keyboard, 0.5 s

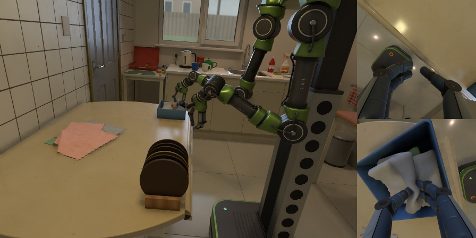R 26 473 1529, -18 98 6, 92 19 -34, 0, tips 0 -11 145, 12 4 147, -12 5 147. L 106 408 980, -7 99 11, -56 -13 82, 14, tips 0 16 145, 12 -15 147, -12 -15 147. Base. Camera 1342, 2 36 93, 100 -6 0

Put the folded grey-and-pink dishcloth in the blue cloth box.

R> d2 f2 s2 e2
